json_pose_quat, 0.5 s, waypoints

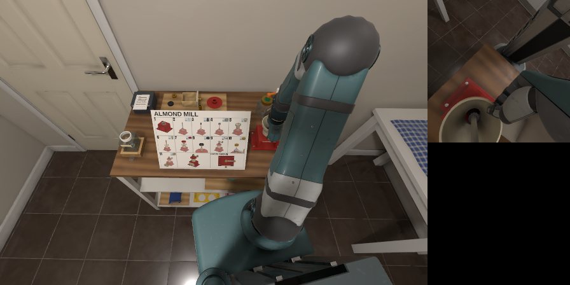R 436 -197 996, 58 -15 -80, -78 20 -60, 0, tips 21 41 124, 16 53 126, 7 45 63. Base. Head -12 58. Camera 7 157 1704, 51 -10 -85, -20 -98 0
{"arm": {"position": [0.436, -0.197, 0.996], "rotation": [0.193, -0.581, 0.751, -0.247], "gripper": 0.000, "thumb": [0.021, 0.041, 0.124], "index": [0.016, 0.053, 0.126], "middle": [0.007, 0.045, 0.063]}, "base": [0.000, 0.000, 0.000], "head": [-0.202, 1.019]}

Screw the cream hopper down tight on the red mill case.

{"arm": {"position": [0.437, -0.193, 0.996], "rotation": [0.190, -0.568, 0.760, -0.252], "thumb": [0.014, 0.053, 0.118], "index": [0.020, 0.034, 0.118]}, "head": [-0.200, 1.020]}
